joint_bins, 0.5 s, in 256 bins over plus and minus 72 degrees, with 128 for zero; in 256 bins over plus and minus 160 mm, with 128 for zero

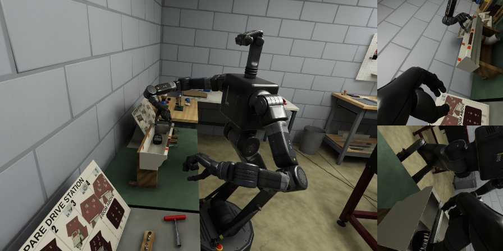R joints 69 54 -77 85 -53 90 38, 404 -217 241, 16 51 -85, -93 36 3, 48, tips 7 5 124, 12 90 126, 6 45 62, -10 43 56, -22 42 51. L joints -3 45 28 101 110 -73 -90, 415 378 302, 64 -30 -70, -15 85 -50, 22, tips 15 -28 125, 24 -65 126, 6 -65 126, -10 -40 66, -22 -39 59. Torso joints 351. Base. Camera 637 972 772, -30 -87 -40, -95 28 9

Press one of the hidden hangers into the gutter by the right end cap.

132 130 129 133 127 130 129 87 128 128 128 128 128 128 128 128 128 128 128 128 128 128 128 127 128 129 129 128 128 128 58 128 128 128 128 128 128 128 128 128 128 128 128 128 128 128 128 128 128 128
